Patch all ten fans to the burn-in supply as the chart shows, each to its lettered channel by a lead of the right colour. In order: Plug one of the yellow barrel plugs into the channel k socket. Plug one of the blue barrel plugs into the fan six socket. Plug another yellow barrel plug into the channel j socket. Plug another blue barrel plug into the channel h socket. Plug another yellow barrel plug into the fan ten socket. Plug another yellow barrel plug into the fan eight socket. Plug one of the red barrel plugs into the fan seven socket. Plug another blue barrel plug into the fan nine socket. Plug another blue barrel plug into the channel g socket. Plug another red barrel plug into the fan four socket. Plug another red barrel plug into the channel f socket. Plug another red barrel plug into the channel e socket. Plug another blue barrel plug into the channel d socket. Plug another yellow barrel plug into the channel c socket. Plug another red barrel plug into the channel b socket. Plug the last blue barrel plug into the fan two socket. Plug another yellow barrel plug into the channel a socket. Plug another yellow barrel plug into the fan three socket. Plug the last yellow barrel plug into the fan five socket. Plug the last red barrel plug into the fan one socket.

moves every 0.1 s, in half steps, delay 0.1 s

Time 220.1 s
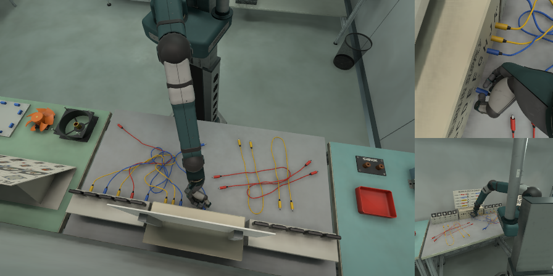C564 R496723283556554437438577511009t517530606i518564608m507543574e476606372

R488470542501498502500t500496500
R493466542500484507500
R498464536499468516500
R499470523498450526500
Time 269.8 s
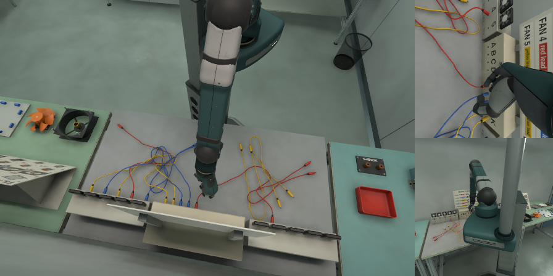C564 R492703300456588519544539419015t517526607i517568608m507543574e512570357

hold
R500498500500500500500
hold
R500500500
B499500499
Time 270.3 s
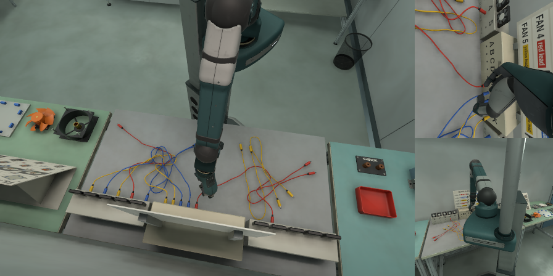C564 R492703300457588519543539419015t517526607i517568608m507543574e512569357

B494500492
B484500480
B472501465
R493498505 B461502451
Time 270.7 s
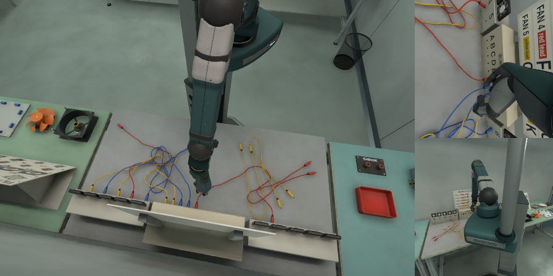C564 R480703307457588522538540417015t517526607i517568608m507543574e502569362

B452503441
B446503434
R500498503 B443504430
R500498503500502500500 B441504428
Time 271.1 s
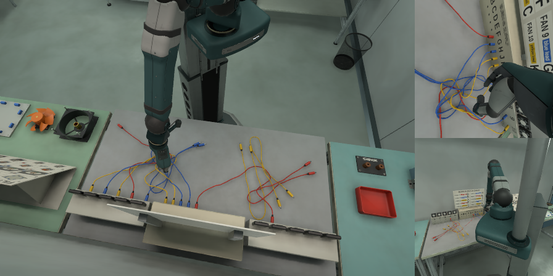C564 R440703335463588530521540411015t517526607i517568608m507543574e473569385

B443504431
R502500499 B446503435
B453503443
B462502454
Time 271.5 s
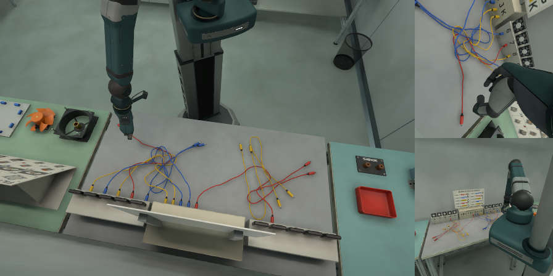C564 R410703367469588536504539408015t517526607i517568608m507543574e454569407

R503500498 B472501467
B484501481
B497500492
R502502496 B512500496
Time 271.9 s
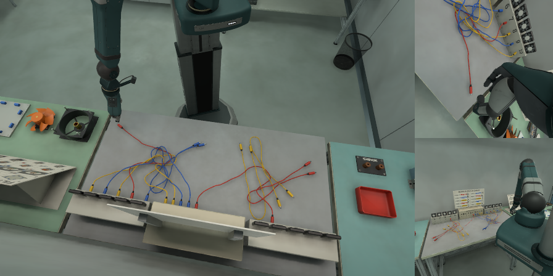C564 R398703385473588538496539408015t517526607i517568608m507543574e443569424

R501502494 B527500493
B541500488
B551500484
B556499483
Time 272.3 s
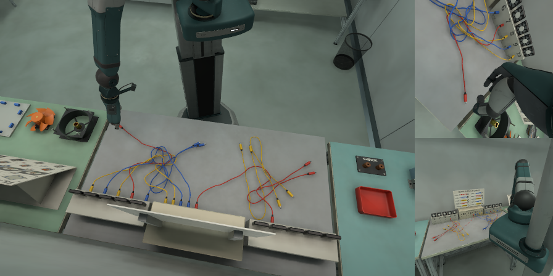C564 R399703371473588539494539408015t517526607i517568608m507543574e445569409

R500500500500498500500 B556499483
B551499486
R500500503500500500500 B542500490
B528500493
